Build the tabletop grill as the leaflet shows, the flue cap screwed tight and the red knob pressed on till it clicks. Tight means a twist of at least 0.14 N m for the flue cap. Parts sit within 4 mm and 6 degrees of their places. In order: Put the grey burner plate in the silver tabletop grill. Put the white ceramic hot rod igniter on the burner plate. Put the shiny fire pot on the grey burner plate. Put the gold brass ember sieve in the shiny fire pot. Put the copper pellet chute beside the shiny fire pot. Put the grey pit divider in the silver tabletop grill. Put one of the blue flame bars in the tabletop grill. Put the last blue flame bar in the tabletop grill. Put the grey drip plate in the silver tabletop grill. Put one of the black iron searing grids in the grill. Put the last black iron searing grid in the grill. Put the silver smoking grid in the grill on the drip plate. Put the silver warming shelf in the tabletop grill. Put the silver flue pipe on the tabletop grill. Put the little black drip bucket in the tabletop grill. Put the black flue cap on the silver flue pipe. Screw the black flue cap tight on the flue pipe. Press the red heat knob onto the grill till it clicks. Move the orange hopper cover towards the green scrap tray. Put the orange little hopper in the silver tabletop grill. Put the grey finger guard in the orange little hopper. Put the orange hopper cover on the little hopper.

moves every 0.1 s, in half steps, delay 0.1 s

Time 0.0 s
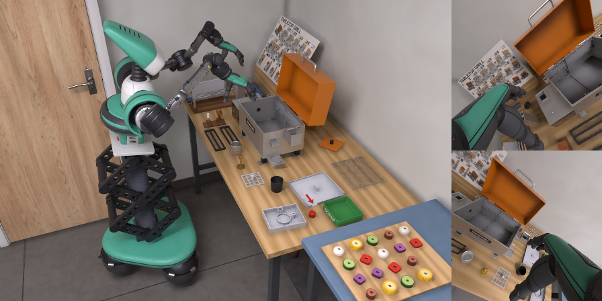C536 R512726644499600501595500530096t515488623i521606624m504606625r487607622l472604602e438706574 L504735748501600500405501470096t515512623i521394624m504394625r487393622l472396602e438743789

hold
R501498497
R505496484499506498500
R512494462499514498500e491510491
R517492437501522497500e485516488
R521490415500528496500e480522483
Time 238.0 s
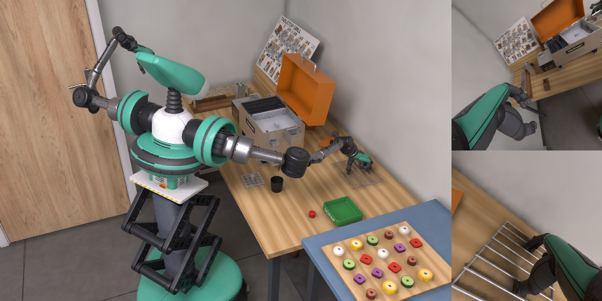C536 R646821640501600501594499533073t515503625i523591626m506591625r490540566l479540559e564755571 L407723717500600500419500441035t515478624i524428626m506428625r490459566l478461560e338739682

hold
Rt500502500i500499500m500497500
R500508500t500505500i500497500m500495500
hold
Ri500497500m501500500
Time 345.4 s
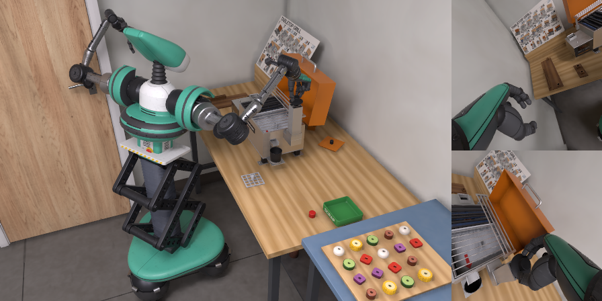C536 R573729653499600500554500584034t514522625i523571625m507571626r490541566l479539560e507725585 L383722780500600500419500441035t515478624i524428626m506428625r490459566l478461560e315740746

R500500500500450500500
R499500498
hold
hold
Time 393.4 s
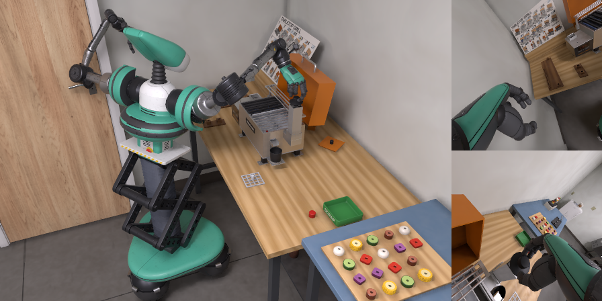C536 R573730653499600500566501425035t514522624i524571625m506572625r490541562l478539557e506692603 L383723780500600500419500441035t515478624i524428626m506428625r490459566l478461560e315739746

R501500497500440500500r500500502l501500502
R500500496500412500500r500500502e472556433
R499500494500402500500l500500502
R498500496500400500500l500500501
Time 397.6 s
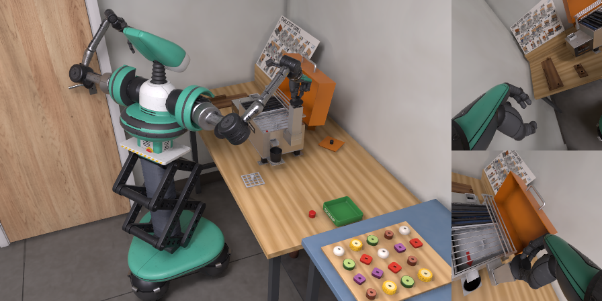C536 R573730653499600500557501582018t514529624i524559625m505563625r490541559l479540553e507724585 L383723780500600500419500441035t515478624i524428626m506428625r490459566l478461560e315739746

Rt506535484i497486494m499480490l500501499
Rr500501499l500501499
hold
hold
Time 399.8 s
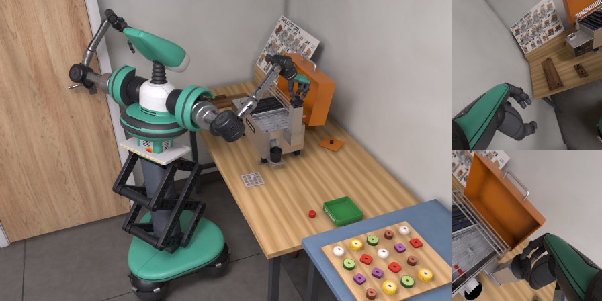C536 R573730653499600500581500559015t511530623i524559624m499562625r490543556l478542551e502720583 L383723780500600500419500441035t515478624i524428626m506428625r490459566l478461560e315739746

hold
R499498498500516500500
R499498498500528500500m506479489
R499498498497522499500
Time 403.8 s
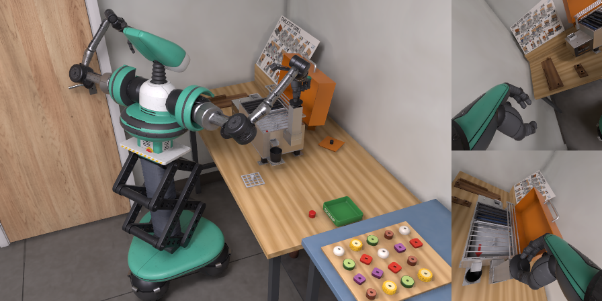C536 R573730653500600500524500597023t515525624i524561626m506564625r490540566l479539559e513727589 L383723780500600500419500441035t515478624i524428626m506428625r490459566l478461560e315739746

R499498498500502500500t503527492i498491496m500487495r500500497l500500497
R499498498500512500500t503527491i498489496m499486495
R500498500500524500500t503528490i498488496m499485494r500500497
R498498501500530500500r500500497l501501498
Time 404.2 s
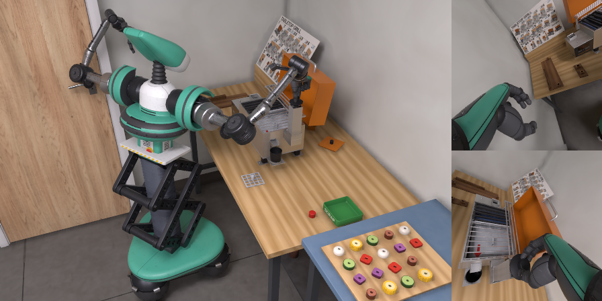C536 R573730653500600500532500595018t514528624i524561625m506563626r490540563l478540556e511727587 L383723780500600500419500441035t515478624i524428626m506428625r490459566l478461560e315739746

R498498501500532500500t505531488i498486495m499482492l501501498
R500500500500534500500t507534485i497485494m499480490r500500497l501501498
R500500500500532500500t509538483i497484493m499478489l500500498
R499498498500522500500t510537483r500501497l500500498
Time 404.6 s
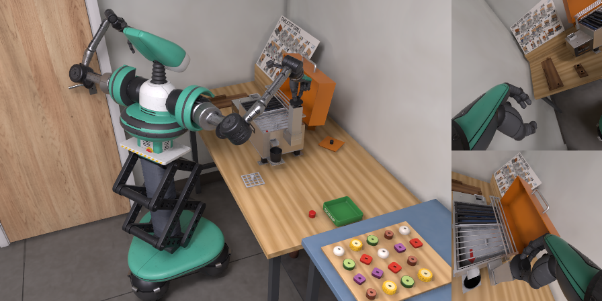C536 R573730653500600500552500585017t510529624i524559625m505563626r490540560l479541554e507725585 L383723780500600500419500441035t515478624i524428626m506428625r490459566l478461560e315739746

Rt512537483l500500498
Rt513537483m500478488r500501498l500501498
hold
R500498500500502500500t514537483m499477488r500501498
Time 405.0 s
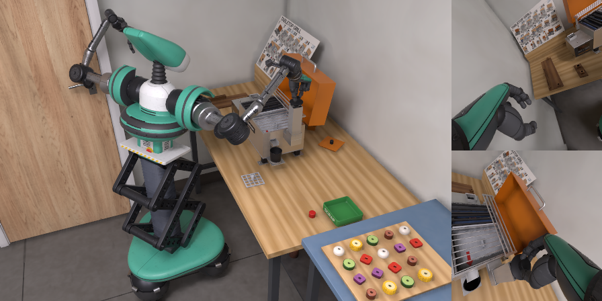C536 R573730653500600500555500583017t510529624i524559625m507563626r490541557l478541552e506724585 L383723780500600500419500441035t515478624i524428626m506428625r490459566l478461560e315739746

R500498500500512500500
R498498501500524500500
R498498501500522500500
Rt514538482m494476488r500501500
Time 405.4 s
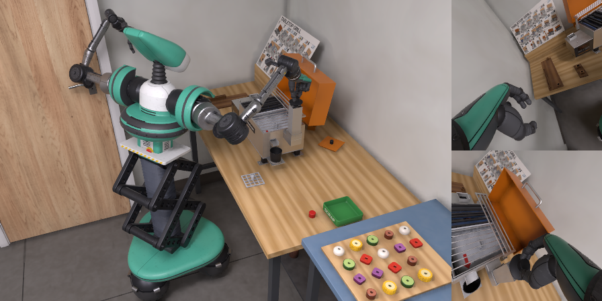C536 R573730653500600500565500576018t511528624i525559625m511563626r490542556l478542551e505723584 L383723780500600500419500441035t515478624i524428626m506428625r490459566l478461560e315739746

hold
hold
R499500498500514500500t515538482m502480489
R499498498500526500500
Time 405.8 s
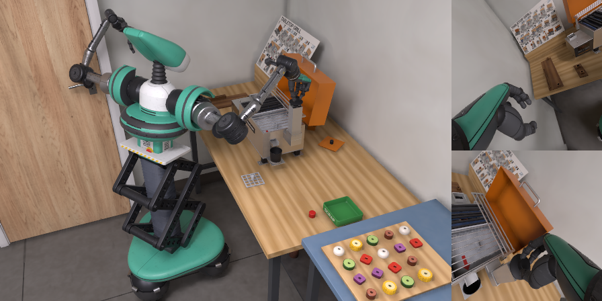C536 R573730653500600500565500576016t511529624i525560625m502560625r490543556l478542551e505723584 L383723780500600500419500441035t515478624i524428626m506428625r490459566l478461560e315739746

R498498501498522501500t515537482i495482492
R498500501t511537482i495479491m495479488
hold
hold
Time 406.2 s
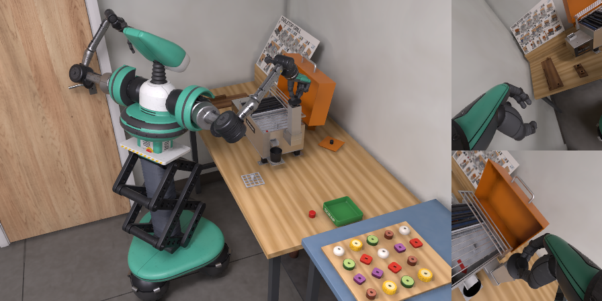C536 R573730653500600499574500567019t516528624i525562625m511561625r490543556l478542551e503721584 L383723780500600500419500441035t515478624i524428626m506428625r490459566l478461560e315739746

R498500501500514500500
R498500501500526500500
R498500501500520500500t511538482i494480492m494478488
hold
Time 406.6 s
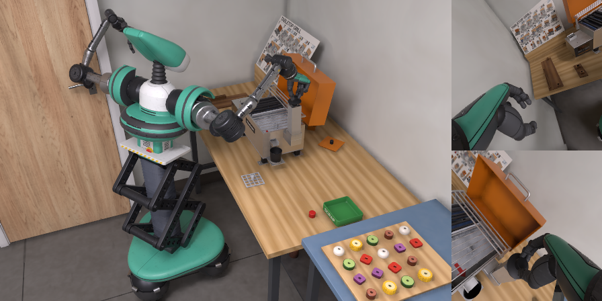C536 R573730653500600500581500559018t514529624i526562625m510561625r490543556l478542551e502720583 L383723780500600500419500441035t515478624i524428626m506428625r490459566l478461560e315739746

hold
Ri496473489m500498500
Rt509531485i497473489m500504504
R500500500
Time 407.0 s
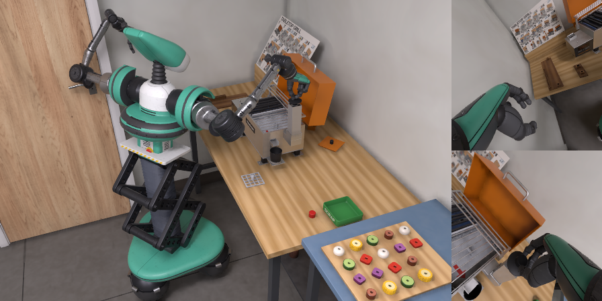C536 R573730653500600500581500558006t518534623i520567626m505543617r490543556l478542551e501720583 L383723780500600500419500441035t515478624i524428626m506428625r490459566l478461560e315739746

R499500503t506529486i500473490m500500499
hold
hold
R497502504499514503500t505532485i498469489m500496500
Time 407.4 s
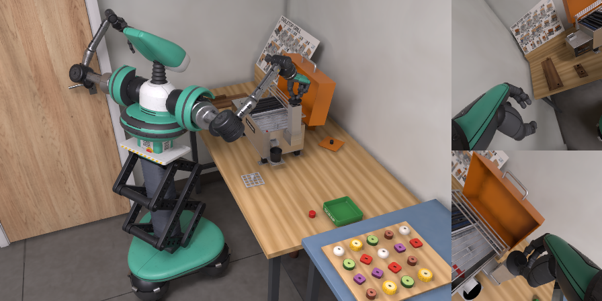C536 R573730653500600500582500558007t519534623i521567626m505544617r490543556l478542551e501720583 L383722780500600500419500441035t515478624i524428626m506428625r490459566l478461560e315739746

R499502503501526502500
R499500503500520500500
hold
R500502504
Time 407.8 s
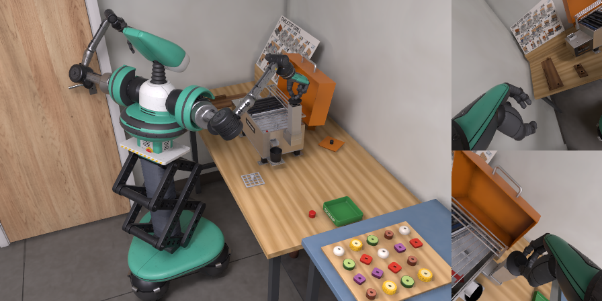C536 R573730653500600500588500548004t517535623i522567627m505541617r490543556l478542551e500718583 L383723780500600500419500441035t515478624i524428626m506428625r490459566l478461560e315739746

hold
Rt505524491i498476492
Rt502509498i500492498
Rt500499500i500501500m500501500
Rm500502500
Rt501499500i499502500m500503501
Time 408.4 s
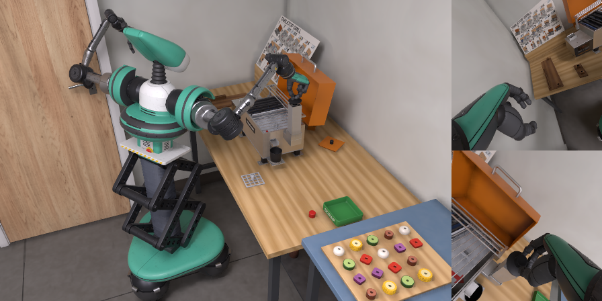C536 R573730653500600500588500547008t516532624i523569627m505542617r490543556l478542551e500718583 L383723780500600500419500441035t515478624i524428626m506428625r490459566l478461560e315739746

Rt501499500i499502500m500503501
Rt501495500i500504499m500510503r500499501l500499501
Rt500489500i501507499m501525506r500499504l501498503
Rt500489500i501503499m501528507l501498505
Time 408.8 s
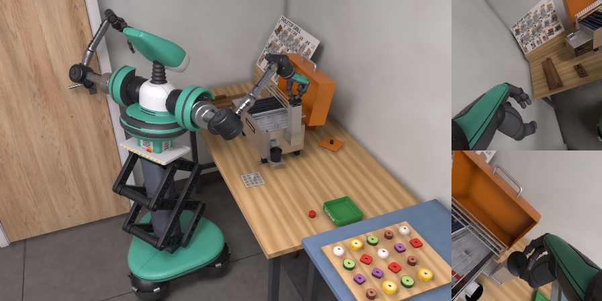C536 R573730653500600500588500548015t516529624i522572627m505546618r490542557l478541552e500718583 L383722780500600500419500441035t515478624i524428626m506428625r490459566l478461560e315739746

Rt499495500i501499499m502530505r500499507l500500504
Rm501514502l500500503
Rm500502501r500499505
Rt500501501m500494501l500500502
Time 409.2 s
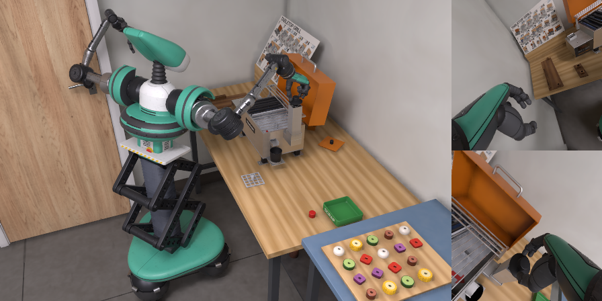C536 R573730653500600500588500548038t515522624i523572626m507577625r490541564l478540557e501718583 L383723780500600500419500441035t515478624i524428626m506428625r490459566l478461560e315739746

hold
R500500500500496500500i500499500l500500502
R500500500500470500500
R499500498500442500500
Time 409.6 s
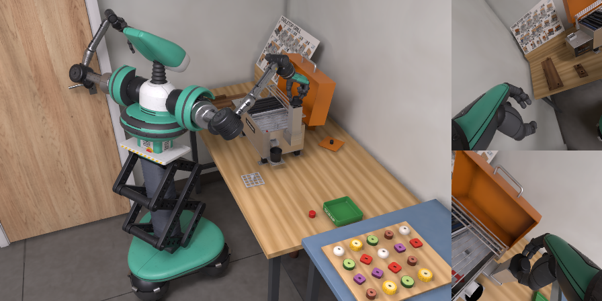C536 R573730653500600500586500550034t515522625i523572625m507571626r490540566l478540559e501718583 L383723780500600500419500441035t515478624i524428626m506428625r490459566l478461560e315739746

R501500497500426500500
R502500499500422500500l501499501
R500500500500422500500
R500500500500428500500
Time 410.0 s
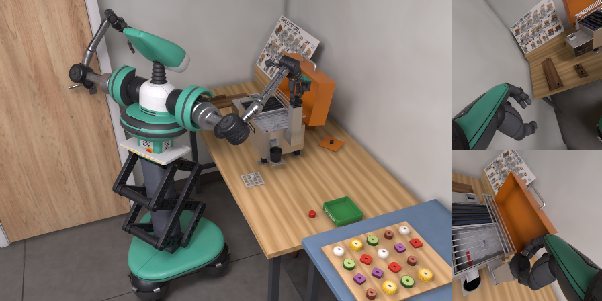C536 R573730653500600500550500587034t515522625i523571625m507571626r490540566l479539560e506724585 L383722780500600500419500441035t515478624i524428626m506428625r490459566l478461560e315739746

R500500500500452500500
hold
hold
hold
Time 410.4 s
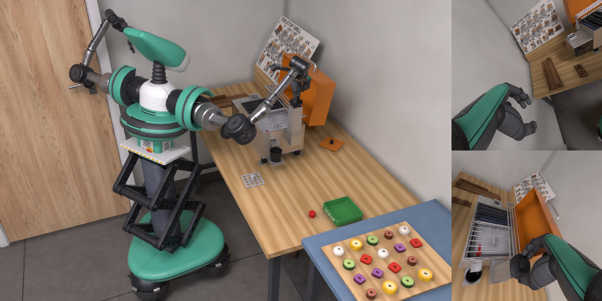C536 R573730653500600500523500597034t515522625i523571625m507571626r490540566l479539560e513727588 L383723780500600500419500441035t515478624i524428626m506428625r490459566l478461560e315739746

Rt500506500i500495500m500494500
hold
Rt500506500i500495500m500494500
Rt500506500i500495500m500494500
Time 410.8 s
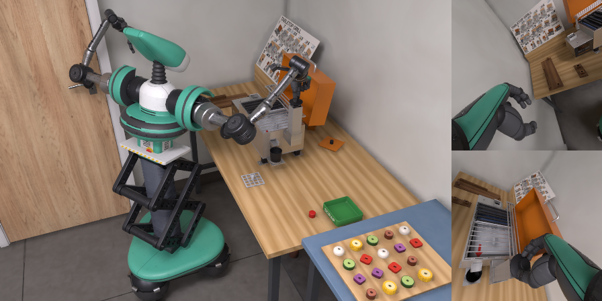C536 R573730653500600500524500597025t515527625i523567626m507566626r490540566l479539560e513727588 L383723780500600500419500441035t515478624i524428626m506428625r490459566l478461560e315739746

Rt499500500i500495500m500497500
Ri500494500m500499499
Rt500505499i500499500m500497499
Rt502521494i499494497m499491496r500500499l500501498
R502500499500506500500t504534487i498488495m499484494r500500497l500500497
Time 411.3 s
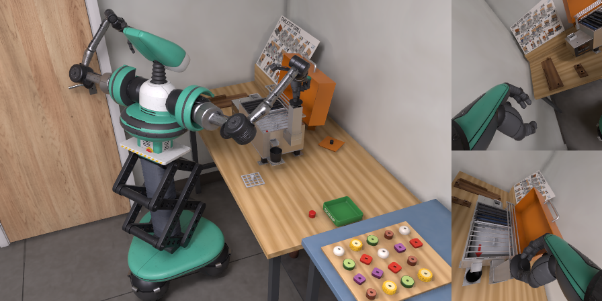C536 R573730653500600500524500597022t515526625i524562626m507564626r490540566l479539560e513727588 L383723780500600500419500441035t515478624i524428626m506428625r490459566l478461560e315739746

R502498499500520500500t505541480i497481492m499479490
R500498500500530500500t505539481m499479490r500500497l501500497
R498498501500532500500r500500497
R498498501500532500500l501501498
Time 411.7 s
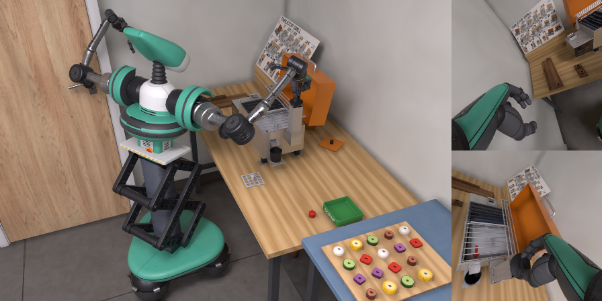C536 R573730653500600500538500593018t514530624i524562625m509565626r490540563l479539556e510726586 L383723780500600500419500441035t515478624i524428626m506428625r490459566l478461560e315739746

R500498500500532500500i497483493r500500497l500500498
R500498500500526500500
R499498498500514500500t512539482m497477489r500500497l500500498
hold
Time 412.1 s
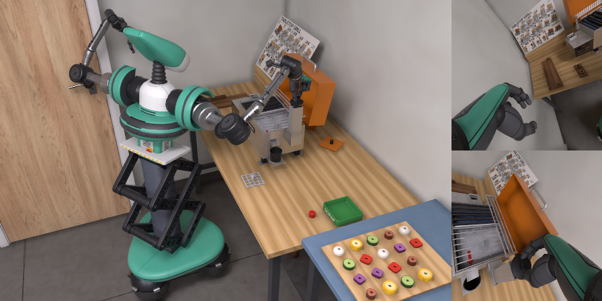C536 R573730653500600500555500583017t509530624i523560625m509566626r491540559l479539554e506724585 L383723780500600500419500441035t515478624i524428626m506428625r490459566l478461560e315739746

hold
Rt513539481m493476489r499501498l500501499
hold
Rt514540481i497485494m494476488l500501499
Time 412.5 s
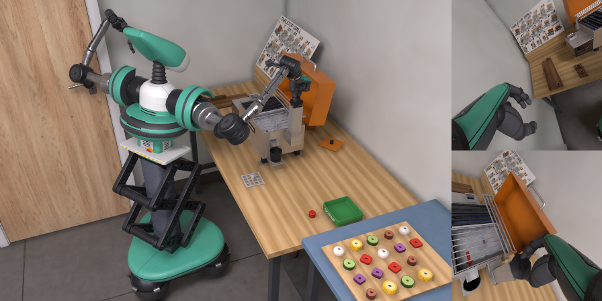C536 R573730653500600500555500583017t511530624i524560624m508565626r490540557l479540552e506724585 L383723780500600500419500441035t515478624i524428626m506428625r490459566l478461560e315739746

R500498500
Rt514539481r500502499l500501499
hold
hold
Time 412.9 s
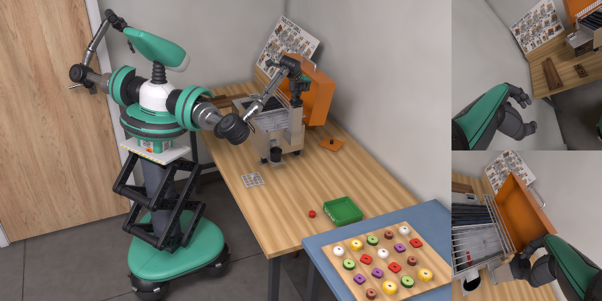C536 R573730653500600500555500583017t513530624i524560625m511565626r490542556l478542551e506724585 L383723780500600500419500441035t515478624i524428626m506428625r490459566l478461560e315739746

R500498500500514500500
R500498500500526500500t513540480m494475487
R500498500500522500500
R500498500
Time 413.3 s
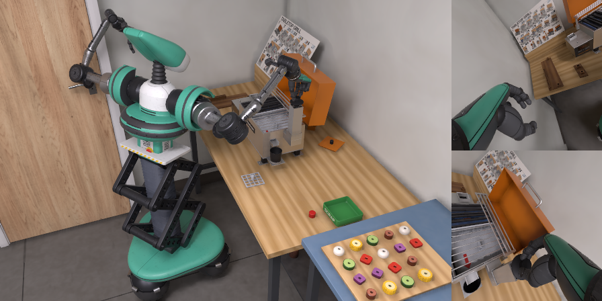C536 R573730654500600500564500576000t523547619i523556623m505554621r490543556l478542551e505723584 L383723780500600500419500441035t515478624i524428626m506428625r490459566l478461560e315739746

Rt496518491i498488496m501491497
Rt496516491i498484494m501496500r500501500
hold
Rt498505497i498490496m500503501r500499502l500499501
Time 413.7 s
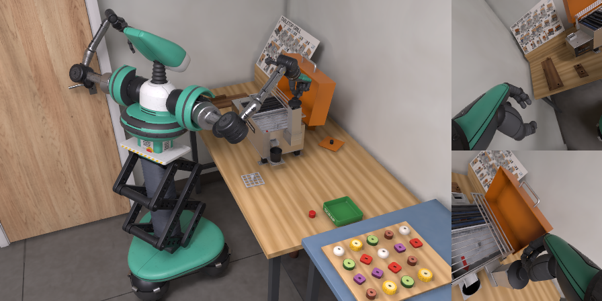C536 R573730653500600500565500576000t520552617i524558625m506548620r490543556l478542551e505723584 L383723780500600500419500441035t515478624i524428626m506428625r490459566l478461560e315739746

Rt496485505i499503500m500514504r500499504l501499503
Rt496471507i500512501m500517505r500497507l501498507
Rt496472507i501512501m501521505r500498508l500499505
Rt496468506m501513502
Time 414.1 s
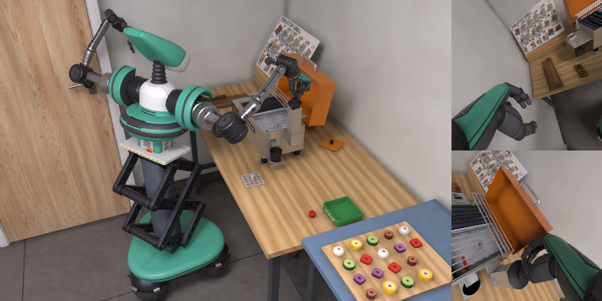C536 R574729654500600500565500576006t518545619i524568625m506565625r490540563l479540557e505723584 L383723781500600500419500441035t515478624i524428626m506428625r490459566l478461560e315739746

Rt496466506r500500502l500500502
Rt496464505i500501500r500500501l501499502
Rt496461504l501499502
Rt496458504
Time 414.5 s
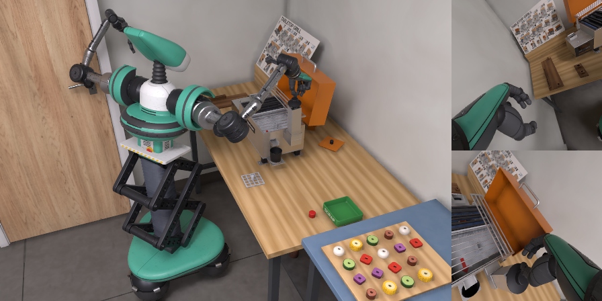C536 R574729655500600500565500576017t517540620i524571625m507572625r490540566l479539559e506722585 L383723781500600500419500441035t515478624i524428626m506428625r490459566l478461560e315739746

Rt496457503
Rt496456503
Rt497456502
hold
